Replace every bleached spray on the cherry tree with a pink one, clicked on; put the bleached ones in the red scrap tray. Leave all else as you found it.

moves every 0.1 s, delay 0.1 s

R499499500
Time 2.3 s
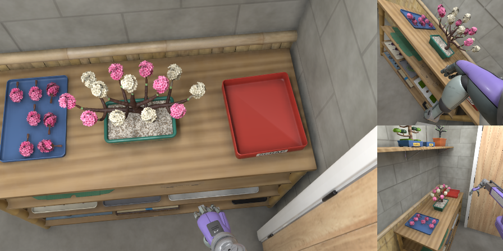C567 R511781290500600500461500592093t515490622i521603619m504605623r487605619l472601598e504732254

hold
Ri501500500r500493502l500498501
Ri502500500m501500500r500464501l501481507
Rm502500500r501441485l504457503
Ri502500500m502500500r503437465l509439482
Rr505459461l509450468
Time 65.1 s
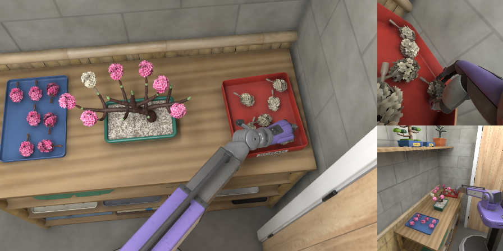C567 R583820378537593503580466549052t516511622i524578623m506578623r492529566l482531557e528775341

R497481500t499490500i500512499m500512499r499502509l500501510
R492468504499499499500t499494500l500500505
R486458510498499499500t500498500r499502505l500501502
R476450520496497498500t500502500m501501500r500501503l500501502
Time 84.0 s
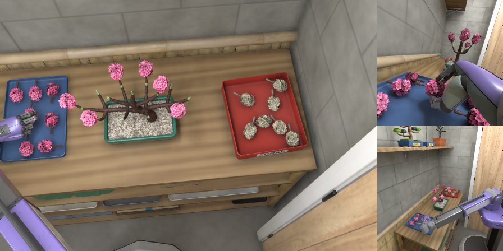C567 R359812393533573560589454507040t515517622i525571623m506572623r492530572l484531562e337783342

hold
Rm500490497r500499496
Rr500499496l500501499
R505494501498499499500
R510486504493499496500r500500496l500501499
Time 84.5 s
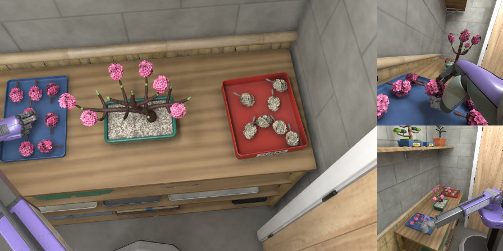C567 R359812393533573560589454507040t515516622i524571623m506572623r492528567l483530558e337783342

R516476507485499492500
R522467510478498488500
R526461513472497486500
R528459515469496485500
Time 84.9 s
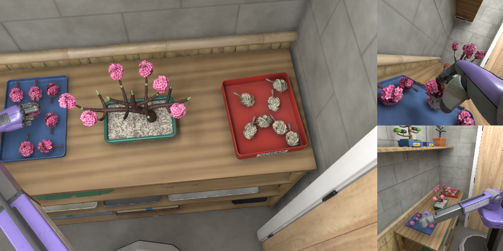C567 R367800396543582539581446524040t515516622i524571623m506572623r492528565l483531557e342770349

R530458517467496484500
R532458517466495484500
R533459516466494484500
R535460515465494485500
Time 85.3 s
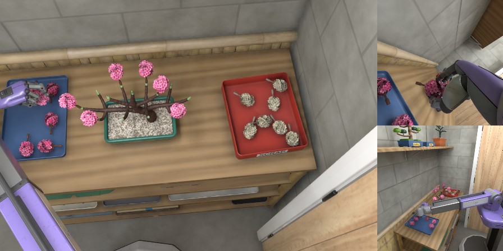C567 R378786401557582507569447550040t515516622i524571623m506572623r492528565l483531557e347758359

R536462514465494486500
R537464513465494486500
R537467512465494487500
R537471510465495488500
